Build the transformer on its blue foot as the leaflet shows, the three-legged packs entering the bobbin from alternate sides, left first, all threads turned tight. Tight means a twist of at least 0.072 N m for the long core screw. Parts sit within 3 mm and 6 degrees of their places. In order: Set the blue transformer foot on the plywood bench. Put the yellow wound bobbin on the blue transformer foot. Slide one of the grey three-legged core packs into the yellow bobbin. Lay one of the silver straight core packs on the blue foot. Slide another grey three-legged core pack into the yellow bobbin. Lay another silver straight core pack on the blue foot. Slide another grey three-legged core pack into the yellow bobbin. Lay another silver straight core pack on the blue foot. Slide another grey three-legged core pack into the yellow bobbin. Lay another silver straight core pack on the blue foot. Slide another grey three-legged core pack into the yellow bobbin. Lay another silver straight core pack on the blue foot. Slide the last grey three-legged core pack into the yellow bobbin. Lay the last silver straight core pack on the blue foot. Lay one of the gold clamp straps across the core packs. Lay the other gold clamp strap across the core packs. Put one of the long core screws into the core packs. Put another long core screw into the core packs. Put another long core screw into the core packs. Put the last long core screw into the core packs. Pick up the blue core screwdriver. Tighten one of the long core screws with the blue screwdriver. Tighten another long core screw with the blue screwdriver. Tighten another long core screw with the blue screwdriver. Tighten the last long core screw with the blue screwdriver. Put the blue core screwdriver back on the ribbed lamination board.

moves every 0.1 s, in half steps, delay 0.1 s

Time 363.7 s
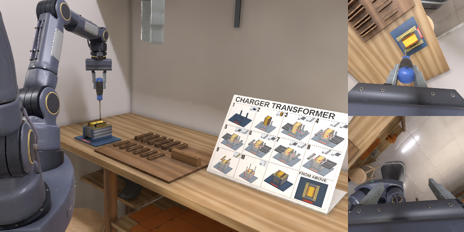C514 R490510404500600500521500402110e417479399 L418571629500600502403500475031e397494555

L496492495500398500500
L497496496500382500500
L497498496500378500500e504502505
L497498496500378500500
L497498496500376500500
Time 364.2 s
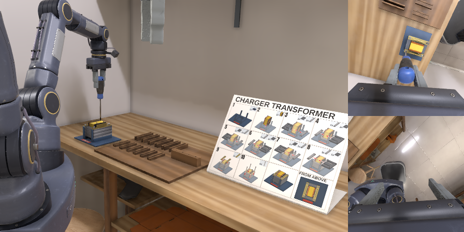C514 R490510404500600500521500402110e417479399 L418570629498600501471500404031e398494555

L500496496500380500500
L500498496500380500500
L500498496500378500500
L499498497500376500500
L499496497500380500500
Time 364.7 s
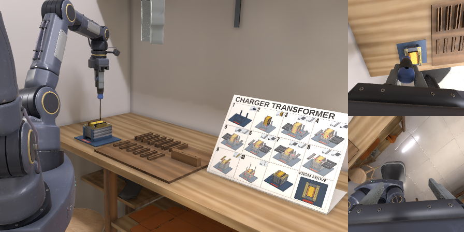C514 R490510404500600500521500402110e417479399 L418570628498600499572501431031e401494555

L500498496501378498500
L500498496500378500500
L499498497500386500500
L501506498500430500500
L499512497501478498500
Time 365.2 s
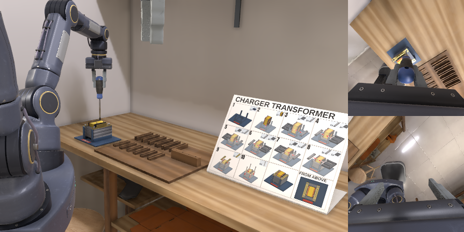C514 R490510404500600500521500402110e417479399 L419571628500600498598501521031e404494554

L498508499501524498500
L496502498500554500500
L496502498500568500500
L496502498500568500500
L499502497500544500500
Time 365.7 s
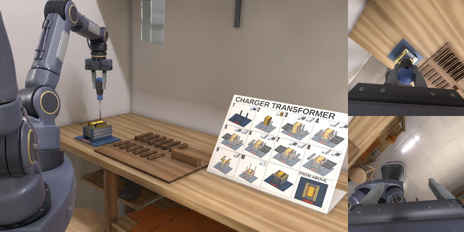C514 R490510404500600500521500402110e417479399 L418571628500600498598500481031e403494555

L499502497
hold
hold
L499494497500500500500
L499486497500496500500
L499476497500490500500
